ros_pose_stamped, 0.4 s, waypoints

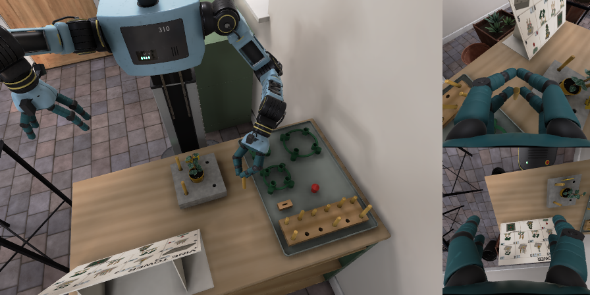R 443 -250 446, 0 0 -100, 0 100 0, 112, tips 19 -66 131, 19 66 131, -19 66 131, -19 -66 131. L 521 207 191, 58 -54 -62, -68 -73 0, 0, tips 18 7 130, 19 -6 130, -19 -11 131, -19 13 131. Base. Camera 960 114 951, -59 4 -81, 16 99 -6
right_pose: {position: {x: 0.4429, y: -0.2499, z: 0.4458}, orientation: {x: 0.000, y: -1.000, z: 0.001, w: 0.001}}
right_gripper: {position: 0.1117}
right_thumb: {thumb_x: 0.0186, thumb_y: -0.0659, thumb_z: 0.1311}
right_index: {index_x: 0.0186, index_y: 0.0658, index_z: 0.1312}
right_middle: {middle_x: -0.0186, middle_y: 0.0657, middle_z: 0.1312}
right_ring: {ring_x: -0.0186, ring_y: -0.0657, ring_z: 0.1312}
left_pose: {position: {x: 0.5207, y: 0.2074, z: 0.1913}, orientation: {x: 0.837, y: -0.331, z: 0.407, w: 0.159}}
left_gripper: {position: 0.0000}
left_thumb: {thumb_x: 0.0184, thumb_y: 0.0070, thumb_z: 0.1302}
left_index: {index_x: 0.0186, index_y: -0.0063, index_z: 0.1303}
left_middle: {middle_x: -0.0186, middle_y: -0.0113, middle_z: 0.1311}
left_ring: {ring_x: -0.0186, ring_y: 0.0128, ring_z: 0.1312}
base: {forward: 0.0000, left: 0.0000, turn_left: 0.000}

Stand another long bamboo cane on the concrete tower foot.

right_pose: {position: {x: 0.4431, y: -0.2496, z: 0.4458}, orientation: {x: 0.000, y: -1.000, z: 0.001, w: 0.001}}
right_thumb: {thumb_x: 0.0186, thumb_y: -0.0658, thumb_z: 0.1312}
right_index: {index_x: 0.0186, index_y: 0.0657, index_z: 0.1312}
left_pose: {position: {x: 0.4771, y: 0.1184, z: 0.1747}, orientation: {x: 0.775, y: -0.458, z: 0.376, w: 0.222}}
left_thumb: {thumb_x: 0.0184, thumb_y: 0.0045, thumb_z: 0.1297}
left_index: {index_x: 0.0186, index_y: -0.0036, index_z: 0.1291}
left_middle: {middle_x: -0.0186, middle_y: -0.0053, middle_z: 0.1288}
left_ring: {ring_x: -0.0186, ring_y: 0.0066, ring_z: 0.1291}
base: {forward: 0.0005, left: 0.0009, turn_left: 0.000}
